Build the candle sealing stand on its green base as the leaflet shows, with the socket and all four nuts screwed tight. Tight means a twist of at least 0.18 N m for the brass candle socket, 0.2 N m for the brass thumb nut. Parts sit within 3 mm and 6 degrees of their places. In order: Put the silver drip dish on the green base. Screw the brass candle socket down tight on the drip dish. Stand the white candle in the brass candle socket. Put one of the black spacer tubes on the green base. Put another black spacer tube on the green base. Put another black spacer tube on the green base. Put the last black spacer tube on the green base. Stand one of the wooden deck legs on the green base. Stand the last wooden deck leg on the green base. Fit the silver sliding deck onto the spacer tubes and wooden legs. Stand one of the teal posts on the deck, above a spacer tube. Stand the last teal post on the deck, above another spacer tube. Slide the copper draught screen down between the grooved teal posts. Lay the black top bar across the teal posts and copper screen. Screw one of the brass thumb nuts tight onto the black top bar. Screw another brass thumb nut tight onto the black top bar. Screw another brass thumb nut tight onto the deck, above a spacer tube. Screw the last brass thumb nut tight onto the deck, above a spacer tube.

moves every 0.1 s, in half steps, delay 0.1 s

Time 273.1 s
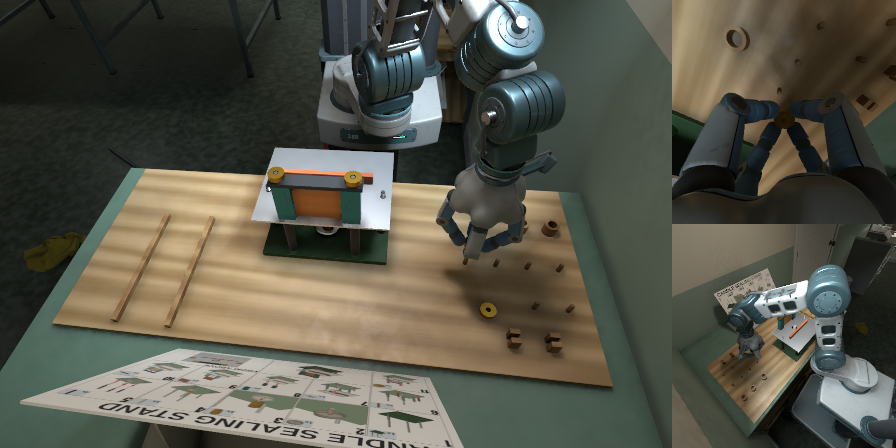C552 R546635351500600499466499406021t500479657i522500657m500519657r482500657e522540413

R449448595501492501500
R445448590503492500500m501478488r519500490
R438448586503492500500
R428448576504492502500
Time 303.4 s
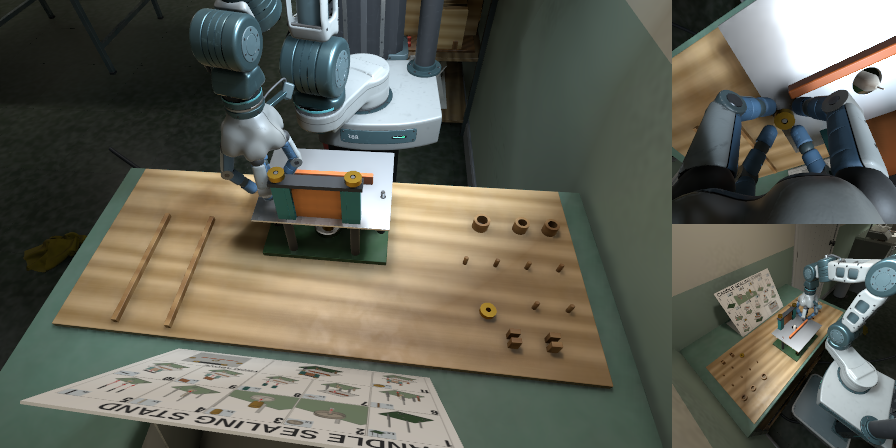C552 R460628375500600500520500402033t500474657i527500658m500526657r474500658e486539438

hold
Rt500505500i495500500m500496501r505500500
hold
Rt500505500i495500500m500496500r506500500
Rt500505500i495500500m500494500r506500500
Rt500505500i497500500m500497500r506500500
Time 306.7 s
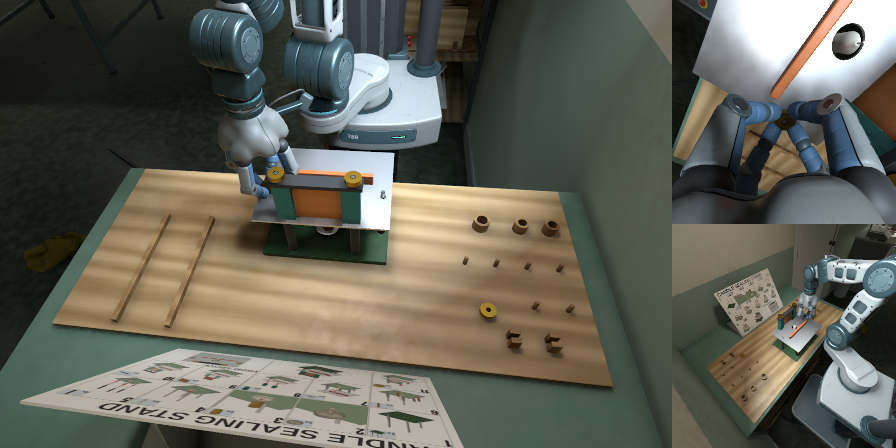C552 R460628375500600500471500404018t500482656i519500656m500519657r482500656e488539437

Rt500513493i479500488m500478488r521500488
Rt500501500i501500500m500501500r501500500
Rt500498500i502500500m500502500r498500500
Rt500496500i504500500m500504500r496500500
Rr497500499
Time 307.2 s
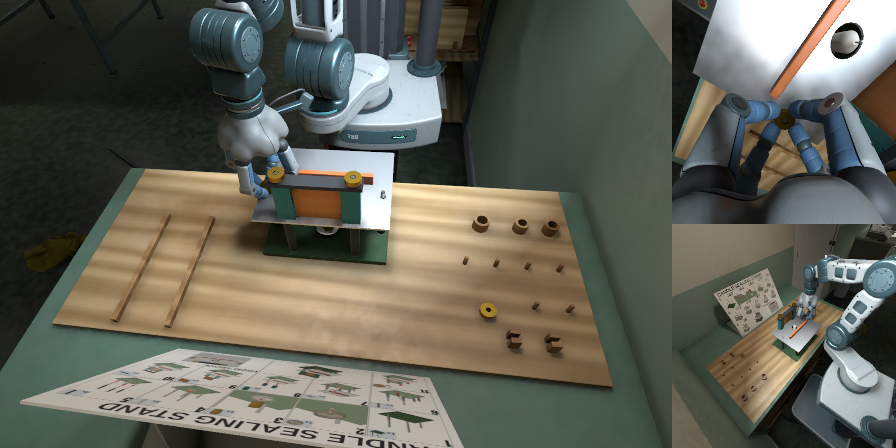C552 R460627375500600500471500404023t500480657i522500657m500522657r479500657e488539437

hold
hold
Rt500498500i502500500m500502500r497500500
R500500500500484500500t500497501i502500501r497500501
R500500500500458500500t500497501
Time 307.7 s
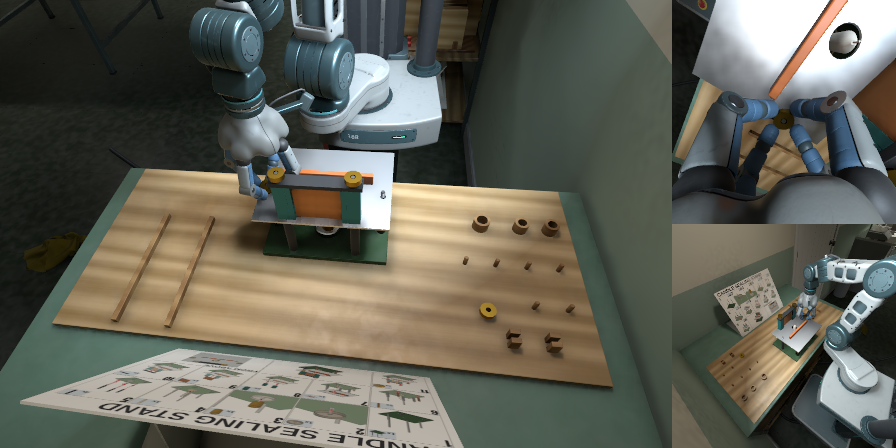C552 R461627375500600500470500405028t500477656i524500657m500524657r477500657e488539437

R499500501500438500500
R499500501500432500500i501500500m500501500r499500500
R500500500500446500500r499500500
R500500500500472500500t500499500
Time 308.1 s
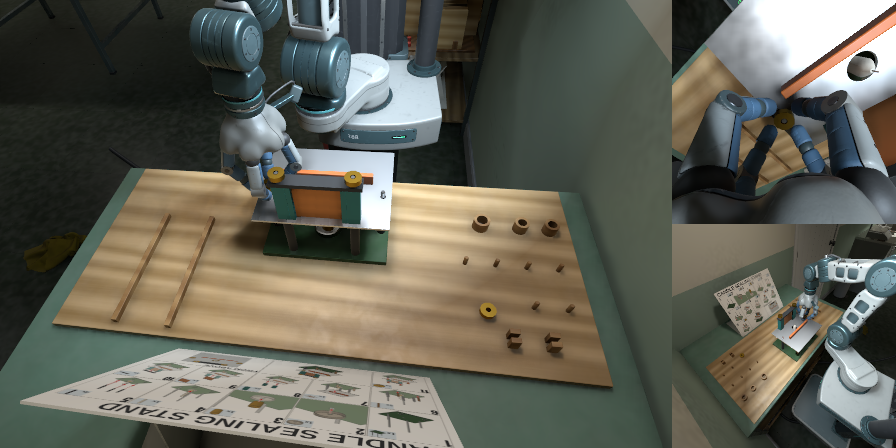C552 R460627375500600500508500400033t500474657i526500657m500526657r474500657e486539439

hold
hold
hold
hold
hold
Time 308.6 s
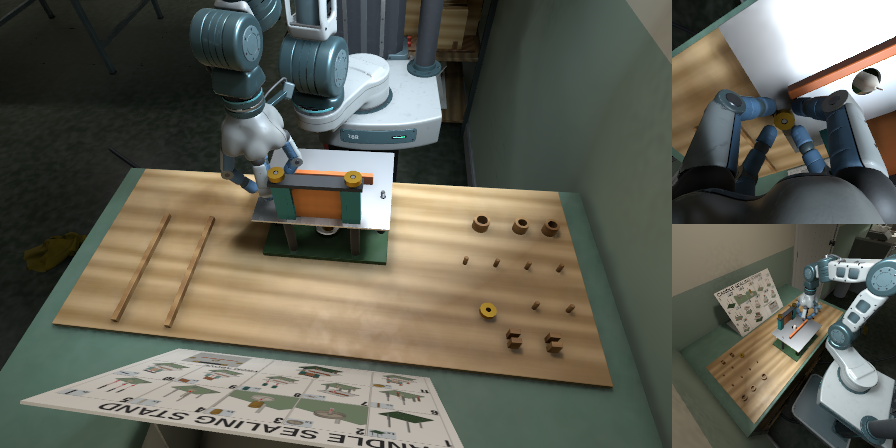C552 R460627375500600500520500402034t500474657i526500657m500526657r474500657e485539439

hold
R500502500
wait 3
Rt500504500i496500500m500496500r505500500
R499498499
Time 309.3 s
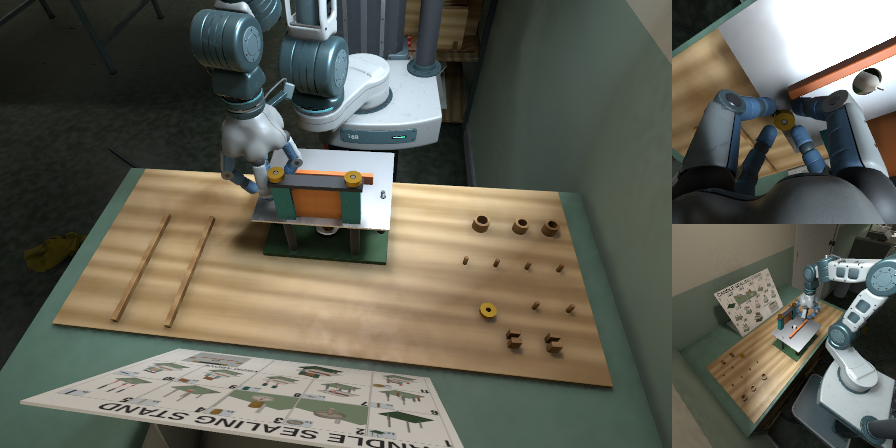C552 R460628375500600500520500402034t500474657i526500657m500526657r474500657e485539439

Rt500504500i495500500m500496500r505500500
Rt500504500i495500500m500496500r505500500
Rt500504500i495500500m500496500r505500500
Rt500499500i501500500m500499500r501500500
Rt500509495i484500491m500485492r516500491
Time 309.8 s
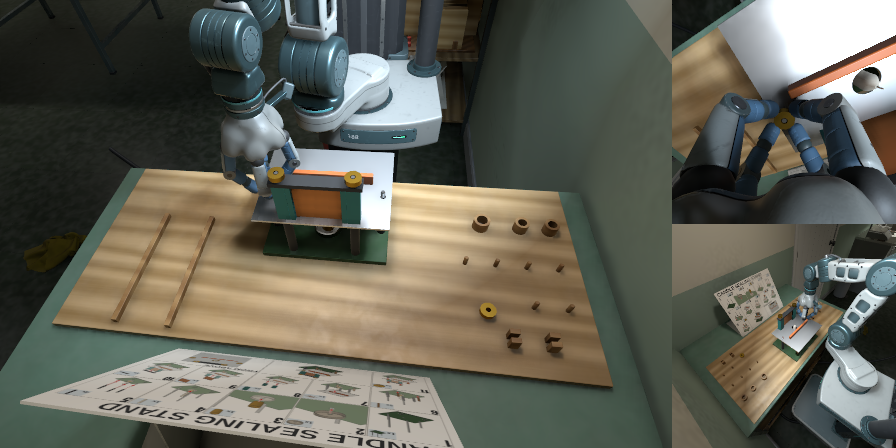C552 R460627375500600500520500402024t500479658i522500658m500522658r479500658e485539439

Rt500520488i468500480m500470481r531500480
Rt500527483i459500470m500460471r540500470
Rm500462472
Rt500525485
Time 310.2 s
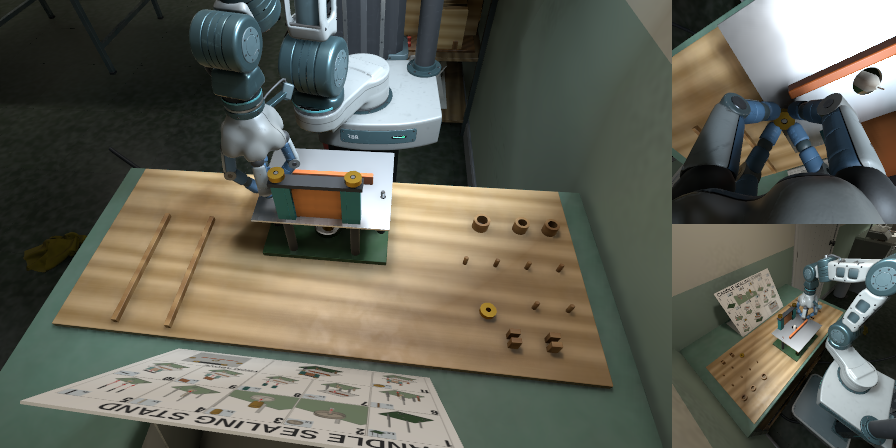C552 R460628375500600500521500402019t500481655i520500657m500519656r482500657e485539439

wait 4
R500496500
hold
hold
R501496501500520500500
R501496501500540500500
R500496500500548500500
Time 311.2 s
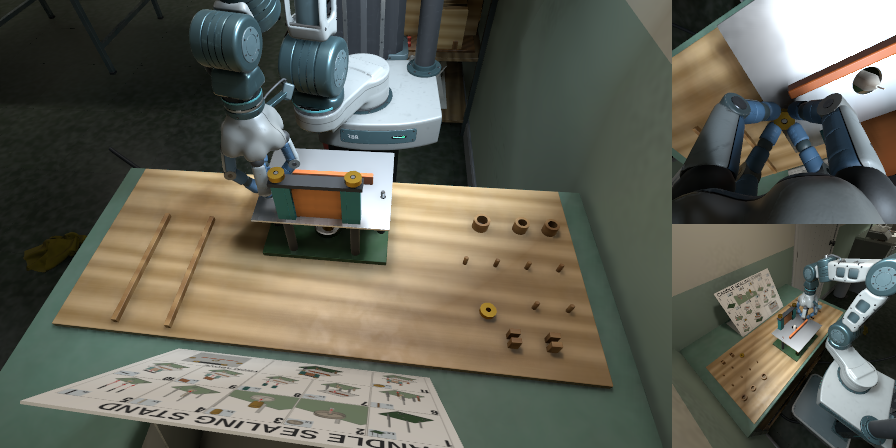C552 R460628375500600500513500401020t500481655i520500657m500519656r481500657e486539438

R500496500500550500500
R501496501500550500500
R501496501501546501500
R500496500501530501500
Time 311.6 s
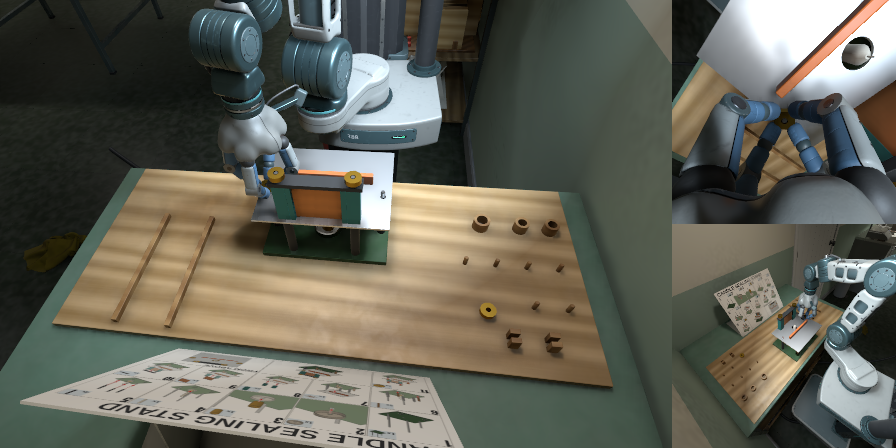C552 R460628375500600500484500401020t500481656i520500657m500520656r481500657e487539438

R500496500500514500500
hold
hold
Rt500518490i468500479m500470480r530500480
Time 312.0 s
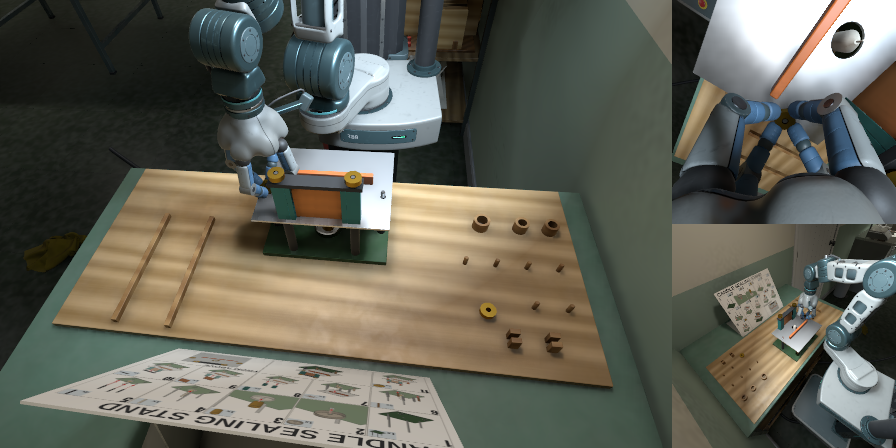C552 R460628375500600500471500404019t500481655i520500657m500520656r482500656e488539437

Rt500506497i488500495m500489495r511500495
Rt500499500i501500500m500501500r499500500
Rt500497500i503500500m500503500r497500500
R501498499t500497500i503500500m500503500r497500500
Ri502500499r498500499
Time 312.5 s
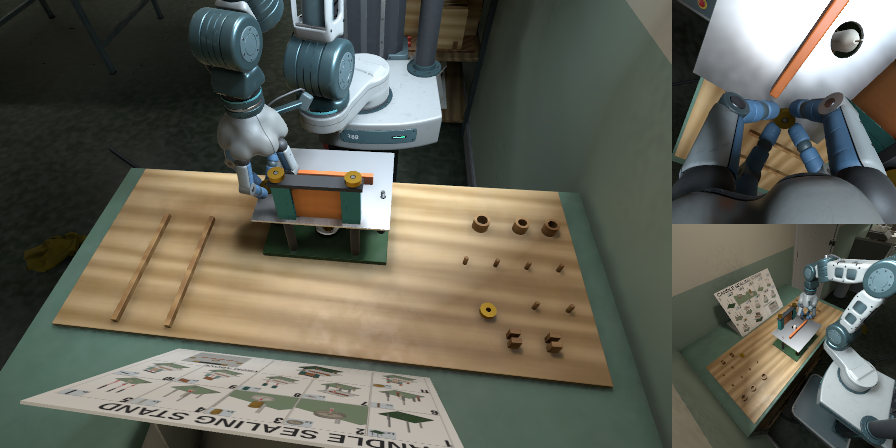C552 R460627375500600500470500404025t500478656i523500657m500522657r479500657e488539437

hold
Rt500501500
R500500500500496500500
R500500500500472500500t500499500i501500500m500502500r497500500
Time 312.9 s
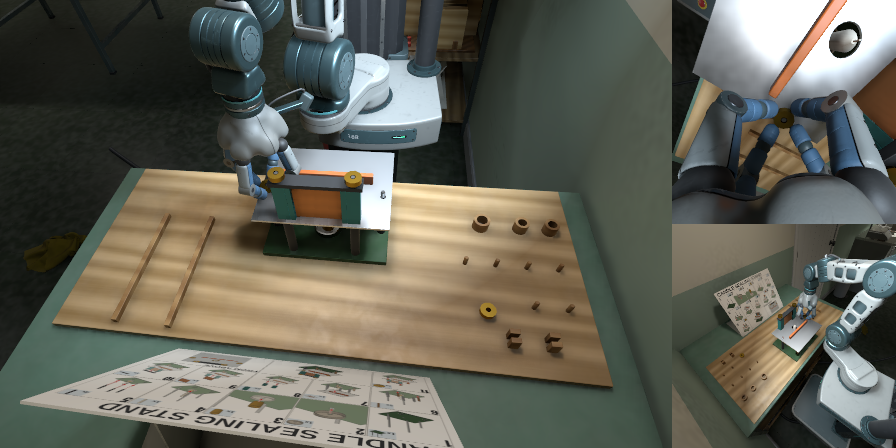C552 R460627375500600500471500404027t500477656i525500657m500524657r478500656e488539437

R500500500500446500500r497500501
R499500501500432500500
R499500501500434500500t500498501
R500500500500458500500r499500500
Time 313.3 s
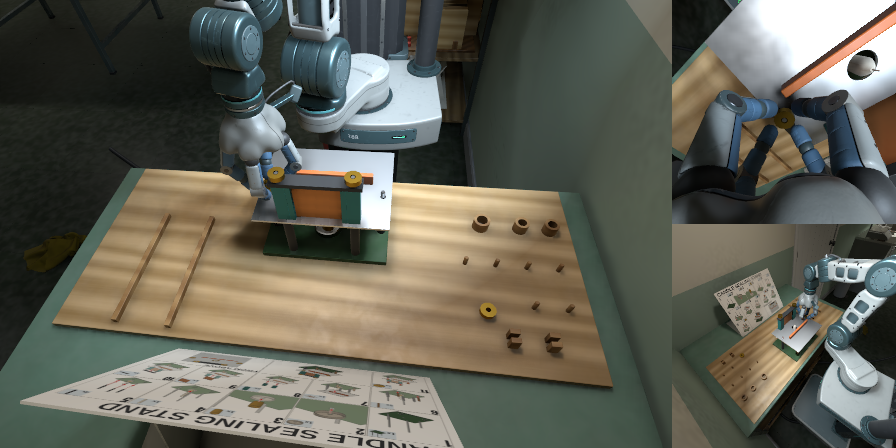C552 R460627375500600500508500400030t500476656i526500657m500525657r475500657e486539438

Rt500498501i501500500m500501500r499500500
Ri501500501m500501501
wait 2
Rr499500500
Rt500499501
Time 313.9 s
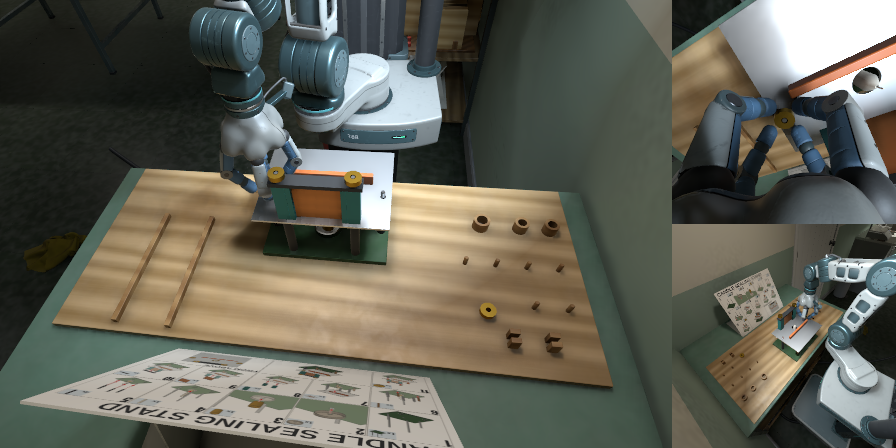C552 R460627375500600500520500402034t500474657i527500658m500526658r474500657e485539439

R500502500
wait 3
Rt500506500i494500500m500494500r504500501
R501500501
Rt500506500i494500500m500494500r505500501
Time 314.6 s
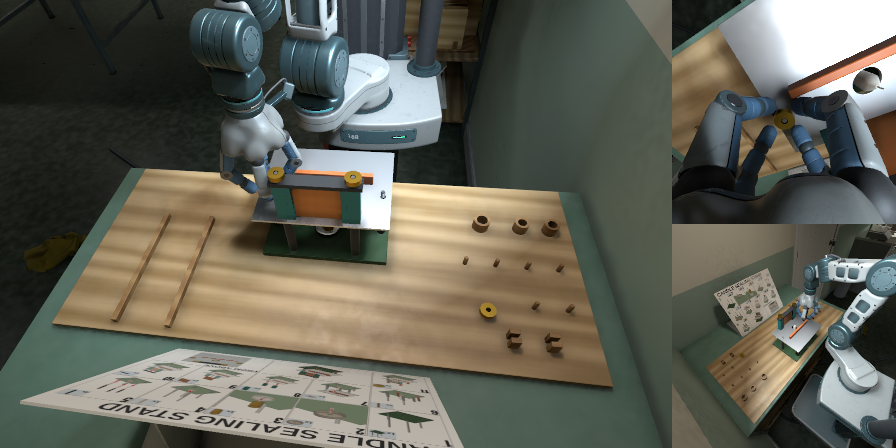C552 R460627375500600500520500402032t500474658i526500658m500526658r474500657e485539439

Rt500506500i494500500m500494500r506500500
Rt500506499i494500499m500499499r506500499
Rt500501499i499500499r507500499
Rt500512494i483500491m500482491r517500491
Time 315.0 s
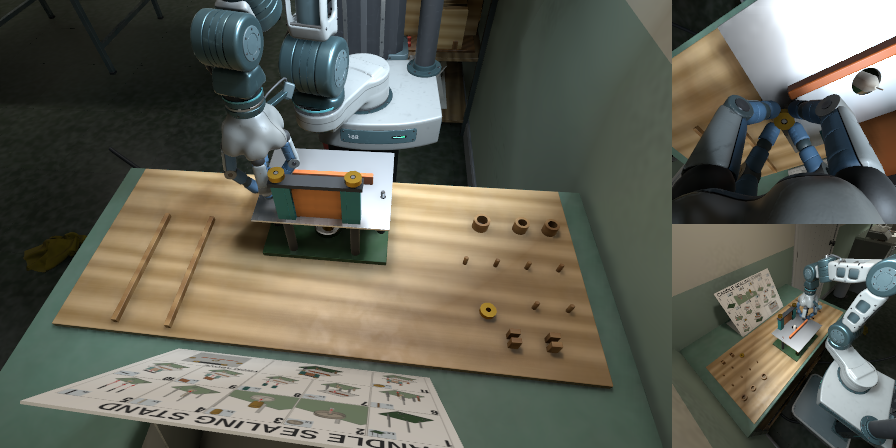C552 R460627375500600500520500402023t500481658i520500658m500522658r479500659e485539439

Rt500522487i468500480m500466480r531500480
Rt500524486i465500477m500464477r534500477
Rt500521488i469500481m500468481r530500481
Rt500523486i465500477m500465477r533500477
Rt500526484i462500473m500461473r537500473
Rt500528482i459500469m500458469r540500469
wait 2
R500498500500518500500
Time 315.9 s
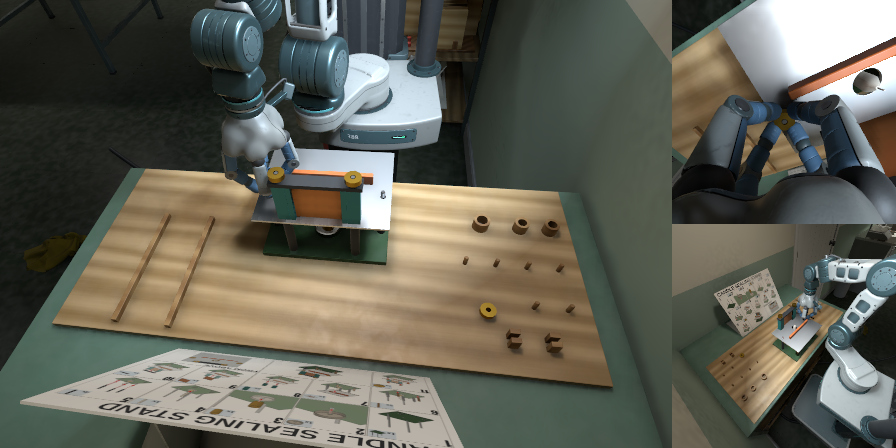C552 R460628375500600500520500402018t500482657i519500657m500519657r482500657e485539439

R500498500500538500500
R501498499500548500500
R500498500500546500500
R500500500500488500500
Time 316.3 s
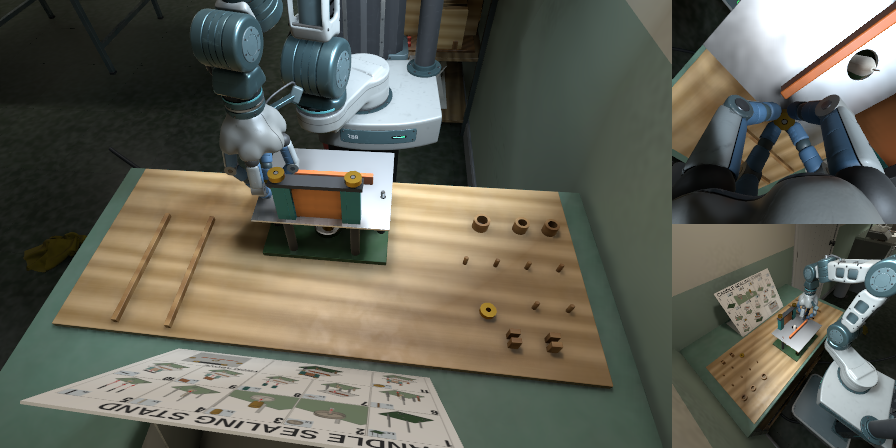C552 R460628375500600500497500400018t500482657i519500657m500519657r481500657e486539438

hold
hold
hold
hold
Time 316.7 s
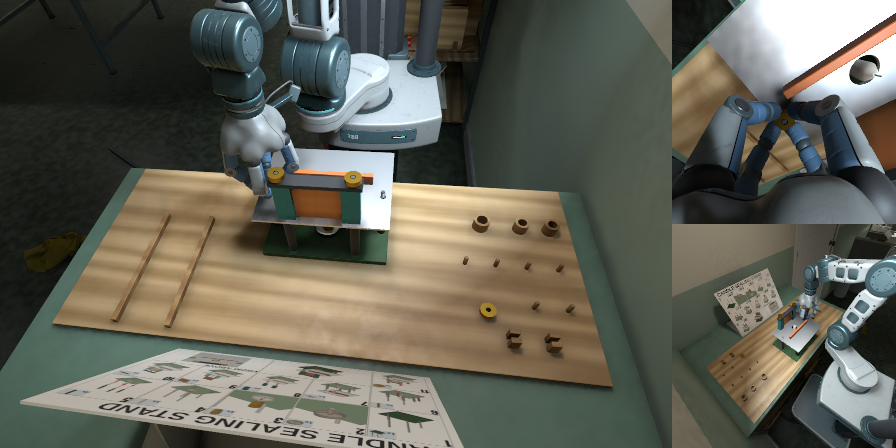C552 R460628375500600500506500400018t500482657i519500657m500519657r482500657e486539438

Rt500519489i471500482m500471482r528500482
Rt500505498i493500497m500493497r507500497
Rt500498500i502500500m500502500r498500500
Rt500497500i504500500m500503500r497500500
Rt500494500i506500500m500506500r494500500
Rt500491499i508500499m500508499r492500499
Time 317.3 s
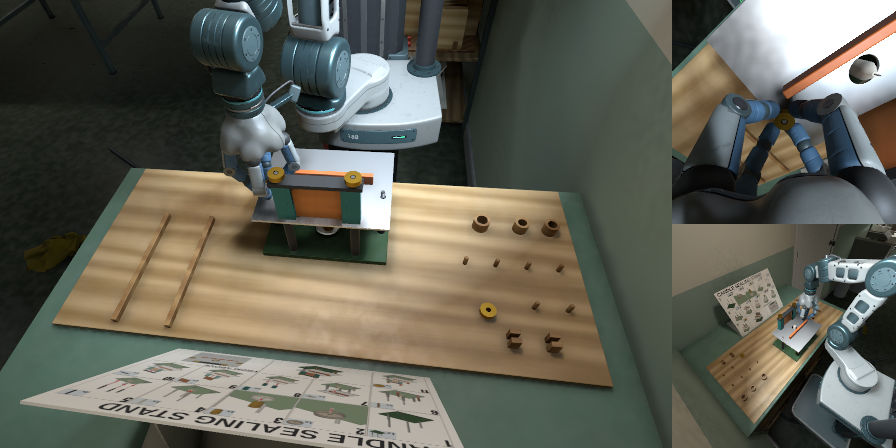C552 R460628375500600500506500400026t500478657i523500658m500523658r478500658e486539438

Rt500493500i506500500m500506500
Rt500497500i503500500m500502500r497500500
hold
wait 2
R500474500t500498500i502500500m500502500r498500500
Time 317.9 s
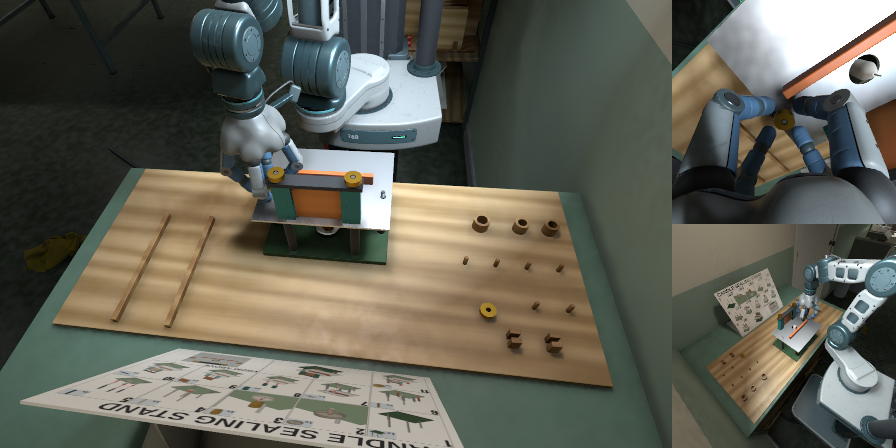C552 R460628375500600500506500400037t500472657i528500657m500528657r472500658e486539438

R500446500
R500418500
R500402500
R501392499
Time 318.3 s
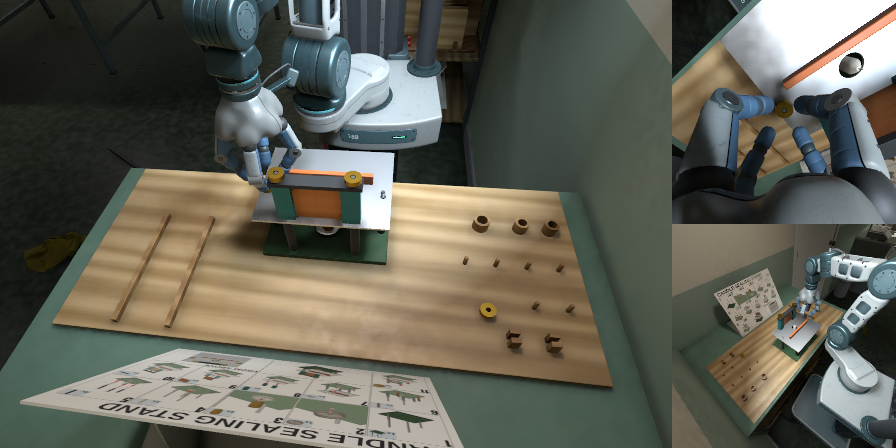C552 R460615375500600499506499400041t500470657i530500657m500530657r470500658e488540442

R507392496
R529402484501502499500
R552420470501504499500
R578458457501504499500
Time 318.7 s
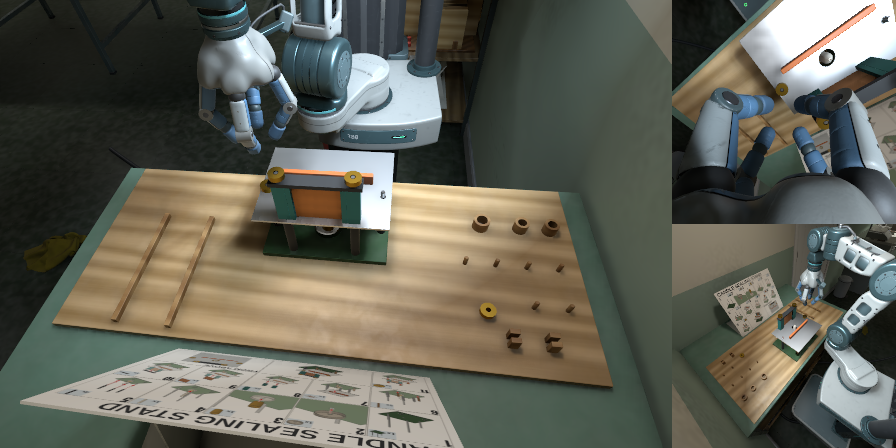C552 R464594373500600499504499400041t500470657i530500657m500530657r470500658e489539440

R591492450503506500500
R595514446501506501500
R595522446500506500500
R598526446499504499500
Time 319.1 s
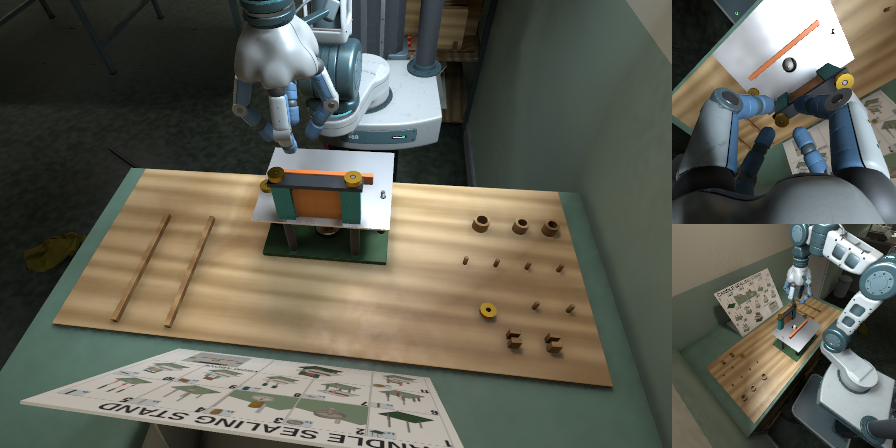C552 R482592363500600500500500400041t500470657i530500657m500530657r470500658e494539432

R598526446500504500500
R598526446500506500500
R596524448
R594524448497506500500
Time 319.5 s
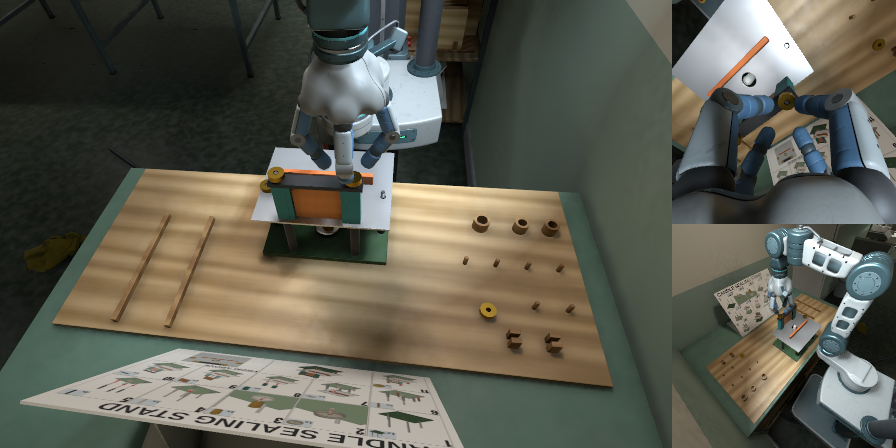C552 R500597353500600501497501400041t500470657i530500657m500530657r470500658e499539424

R594524448497506500500
R594524448499506499500
R594526448499504499500
R594526448499504499500
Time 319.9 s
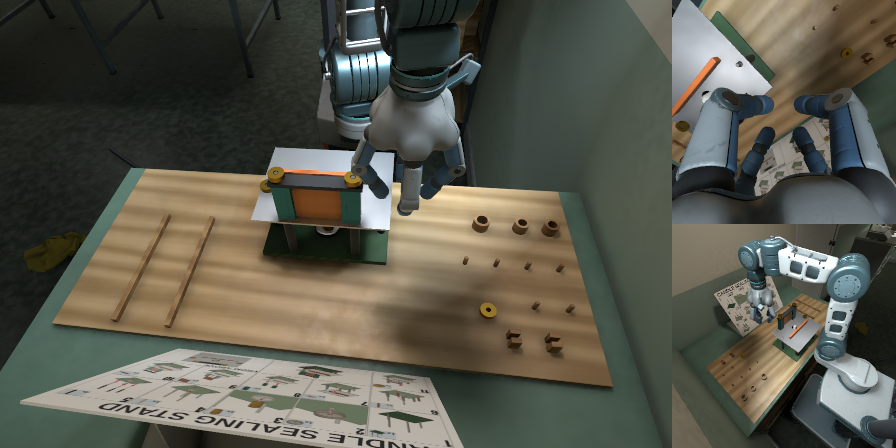C552 R522603341500600501492501400041t500470657i530500657m500530657r470500658e510540410

R594526448499506499500
R594528448499506499500
R589536449497504500500
R579554456497504500500
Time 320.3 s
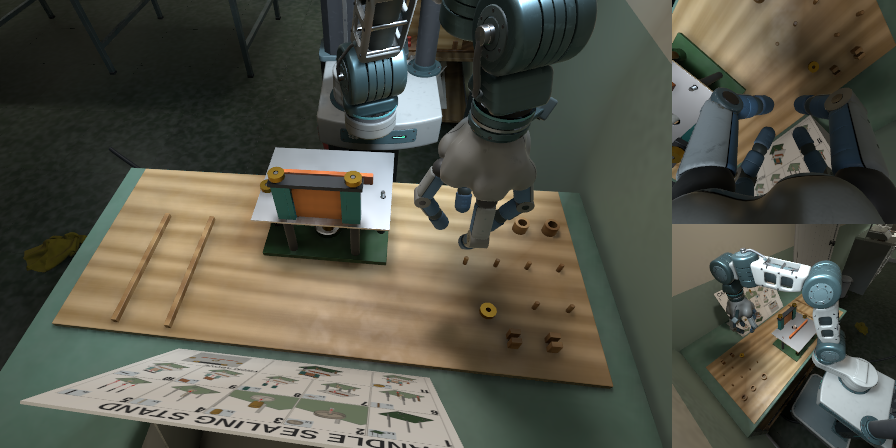C552 R542609330500600501488501401041t500470657i530500657m500530657r470500658e521546397

R566572462499504499500
R543590473
R523602484
R509606495
